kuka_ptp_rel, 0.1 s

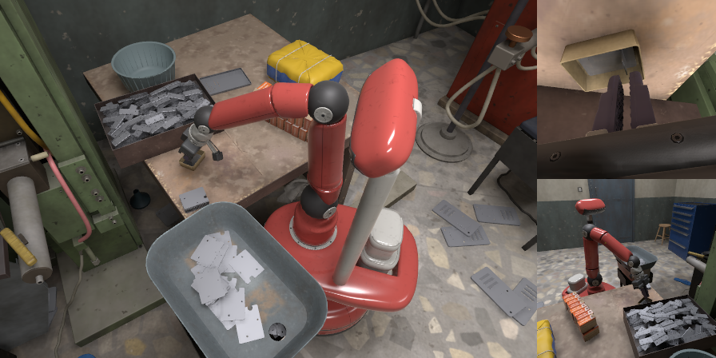R joints -47 -2 -48 121 -9 33 15, 509 -28 53, 45 -8 -89, 17 98 0, 9. Torso joints 149. Camera 49 668 946, 16 -60 -79, -96 -28 2

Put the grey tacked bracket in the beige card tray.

PTP_REL {A1 -2.93, A2 -3.38, A3 -0.67, A4 -0.56, A5 -4.21, A6 3.48, A7 3.77}
GRIP(48.8)
